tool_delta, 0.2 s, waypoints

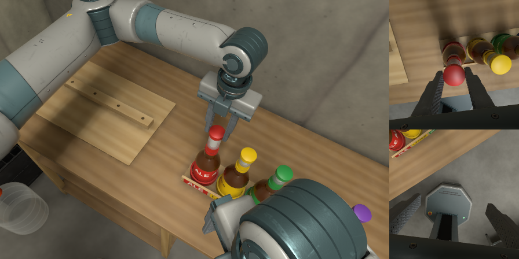R 100 463 41, 0 100 0, 37 0 -93, 128. L 118 568 372, 0 100 0, 87 0 -49, 41. Base. Camera 848, 9 83 55, 99 -10 0

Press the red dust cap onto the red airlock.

R500500500 L501500505500500500490 B500500500
